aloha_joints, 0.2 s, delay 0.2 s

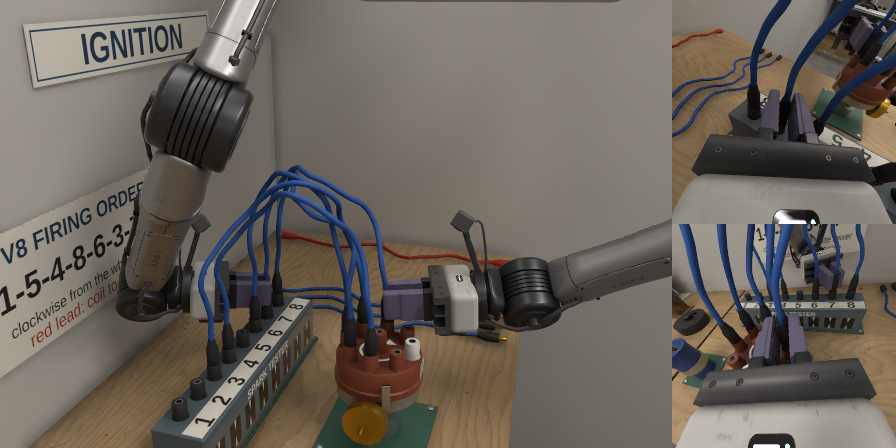R joints -29 22 -68 88 117 -32 34, -125 87 175, -19 98 -8, 98 19 0, 14. L joints -46 8 28 68 106 -103 32, -51 296 130, 39 -92 -9, -92 -39 0, 14. Torso joints 640. Base. Camera -857 -17 560, 91 22 -35, 24 -97 0
[-0.797, 0.137, 0.482, 1.189, 1.859, -1.804, 0.554, 0.15, -0.509, 0.382, -1.190, 1.538, 2.048, -0.567, 0.587, 0.15, 0.640, 0.000, 0.000, 0.000]

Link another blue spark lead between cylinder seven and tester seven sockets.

[-0.795, 0.134, 0.480, 1.187, 1.835, -1.771, 0.553, 0.00, -0.506, 0.388, -1.178, 1.520, 2.036, -0.540, 0.588, 0.01, 0.638, 0.000, 0.000, 0.000]
